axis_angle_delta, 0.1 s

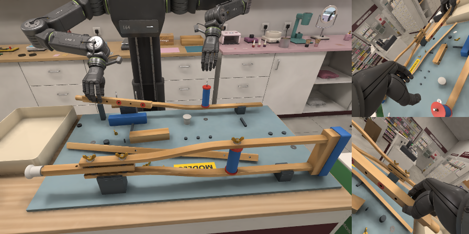R 542 -130 207, 21 0 -98, 97 -8 21, 16, tips 13 25 104, 18 54 106, 3 53 105, -10 53 102, -23 51 92. L 421 288 275, 0 -1 -100, -94 34 0, 38, tips 13 -14 104, 18 -65 105, 3 -64 105, -10 -65 102, -23 -67 92. Base. Camera 1206 109 551, -83 5 -55, 7 100 -1

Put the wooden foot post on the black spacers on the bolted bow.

right position: 4.1 1.5 2.3; rotation: 0.02 -0.99 0.11 9.4; gripper: 0.1; thumb: -0.1 2.6 -1.1; index: -0.1 -1.6 -0.6; middle: 0.0 -0.7 -0.3; ring: 0.0 -0.3 -0.1; little: 0.1 -0.2 0.0
left position: 0.0 0.0 0.0; gripper: 3.8; thumb: 0.0 0.0 0.0; index: 0.0 0.0 0.0; middle: 0.0 0.0 0.0; ring: 0.0 0.0 0.0; little: 0.0 0.0 0.0
base: 0.0 0.0 0.0
